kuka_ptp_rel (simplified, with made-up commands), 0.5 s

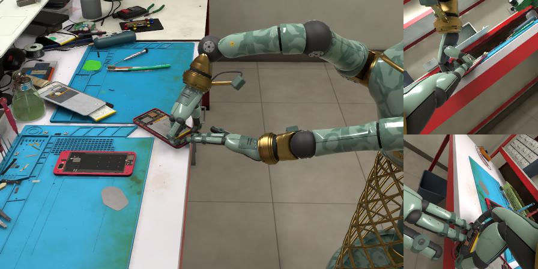R joints 126 -6 -56 70 -101 60 113, 514 -315 763, -1 -3 -100, 99 10 -1, 22, tips 14 15 91, 14 62 91, 5 38 53. L joints 100 -23 56 46 1 -1 -43, 466 -257 715, 16 -55 -82, -56 63 -54, 24, tips 47 -87 62, 22 -118 85, 3 -129 86. Torso joints 402. Camera 1129 410 1401, -56 -62 -55, -73 68 -1

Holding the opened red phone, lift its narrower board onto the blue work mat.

R: PTP_REL {A1 -0.07, A2 0.02, A3 0.12, A4 0.22, A5 0.13, A6 -0.16, A7 -0.26}
R: GRIP(6.6)
L: PTP_REL {A1 -2.36, A2 -0.19, A3 1.34, A4 -1.62, A5 -27.31, A6 -0.40, A7 24.52}
L: GRIP(24.4)
L: SET_index({index_x 0.1, index_y -2.1, index_z -2.5})
L: SET_middle({middle_x 0.2, middle_y -0.2, middle_z -0.9})
